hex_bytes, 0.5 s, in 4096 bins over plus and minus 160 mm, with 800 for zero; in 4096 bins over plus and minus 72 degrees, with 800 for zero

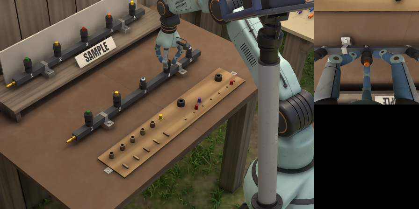R 60 1215 1668, -1 100 0, -95 -1 -31, 36, tips 0 -26 147, 23 12 146, -23 14 147. Base. Camera 2109, 1 65 76, 100 -2 0

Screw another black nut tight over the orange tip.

8008008007FF800812D1480083F7FF7CB7E780D83F7DB7FF800800800
